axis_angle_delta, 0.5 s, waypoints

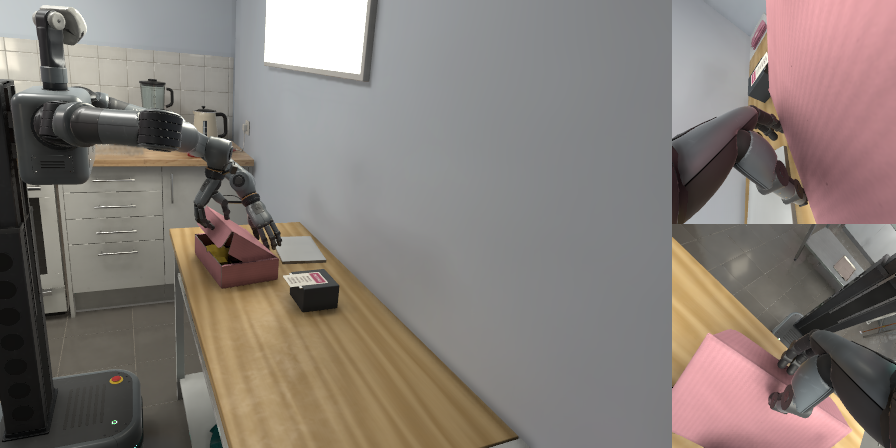R 484 -141 974, 44 6 -90, -89 -13 -44, 39, tips 17 20 123, 26 74 124, 6 75 125, -15 74 121. L 649 -80 868, 28 9 -96, -22 97 2, 87, tips 17 5 124, 28 -99 125, 6 -98 125, -17 -98 121. Base. Camera 254 -1597 1478, 38 87 -32, 92 -37 9

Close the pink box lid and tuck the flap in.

right position: -0.7 -0.2 -2.1; rotation: 0.12 -0.99 0.00 13.3; gripper: 3.8; thumb: 0.0 0.1 0.0; index: 0.0 -0.1 0.0; middle: 0.0 -0.1 0.0; ring: 0.0 0.0 0.0
left position: 0.0 0.0 0.0; rotation: 0.45 -0.14 -0.88 0.2; gripper: 8.6; thumb: 0.0 0.0 0.0; index: 0.0 0.2 -0.1; middle: 0.0 0.0 0.0; ring: 0.0 0.0 0.0
base: 0.0 0.0 0.0
